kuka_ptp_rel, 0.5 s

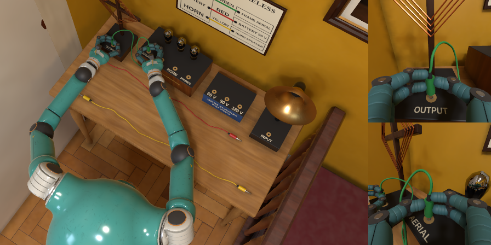R joints 88 6 -35 47 -1 -19 125, 787 154 137, 84 52 -15, 53 -84 9, 8, tips 0 -15 129, 12 9 130, -12 11 131. L joints 55 44 -13 74 28 -16 103, 788 327 83, 98 -15 -14, -17 -98 -9, 8, tips 0 14 129, 12 -10 131, -12 -11 131. Torso joints 391. Base. Camera -93 -236 1743, 35 7 -93, 34 -94 6

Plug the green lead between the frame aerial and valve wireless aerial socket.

R: PTP_REL {A1 -0.63, A2 -0.98, A3 1.09, A4 -1.64, A5 -1.83, A6 1.63, A7 0.12}
R: GRIP(0.0)
L: PTP_REL {A1 -0.25, A2 -0.77, A3 -0.56, A4 -2.00, A5 0.08, A6 2.26, A7 -0.65}
L: GRIP(0.0)
